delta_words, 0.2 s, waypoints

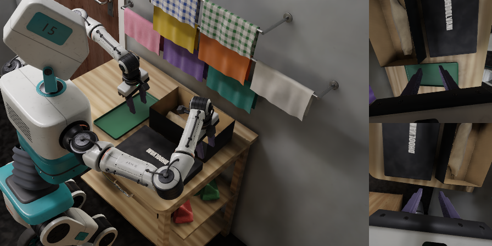R 172 1330 1233, 18 97 14, 61 -22 76, 55. L -100 1330 1460, 11 97 20, -63 22 -75, 55. Base. Camera 1480, 5 70 72, 100 -7 0

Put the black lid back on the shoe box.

R left 30 down 30 near 40 tipaway 1 tipleft 3 L left 40 down 30 near 40 tipnear 2 tipright 1 B500500500
